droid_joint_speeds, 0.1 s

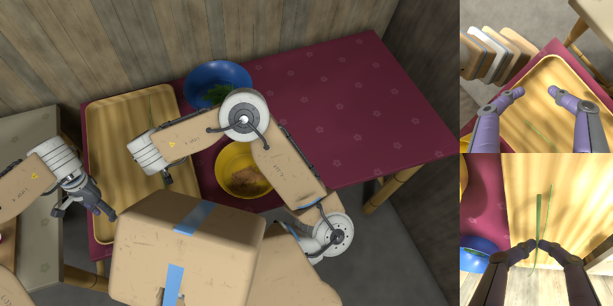R joints 136 -7 -111 92 -69 15 103, 457 -39 145, 42 -3 -91, 8 100 0, 0, tips 0 -7 146, 0 9 146. L joints 137 9 -124 90 -71 54 21, 372 168 141, -24 3 -97, 78 61 -17, 36, tips 0 27 146, 0 -26 147. Torso joints 328. Base. Camera -41 -57 949, 45 -18 -88, -46 -89 -6

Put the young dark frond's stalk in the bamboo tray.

[-0.39, -0.07, -0.16, 0.10, 0.10, -0.41, 0.19, 1.00, 0.000, 0.000, 0.000, 0.000, 0.000, 0.000, 0.00, 0.00, 0.00, 0.00, 0.00, 0.00, 0.00, 0.71, 0.000, 0.000, 0.000, 0.000, 0.000, 0.000, 0.000, 0.000, 0.000, 0.00]
